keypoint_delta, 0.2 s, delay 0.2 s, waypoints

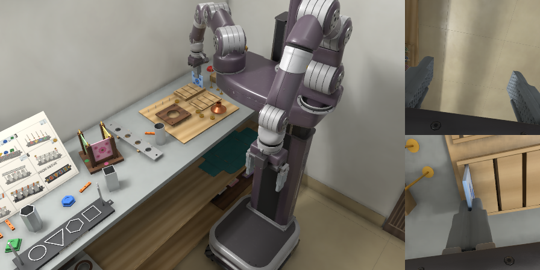R -38 1012 1701, 0 100 0, -72 0 -70, 3. L 178 775 711, 0 100 0, 75 0 -66, 94. Base. Camera 1108, -1 65 76, 100 1 0

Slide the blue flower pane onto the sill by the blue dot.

R500470500497500497503500503 L500500501 B501500500
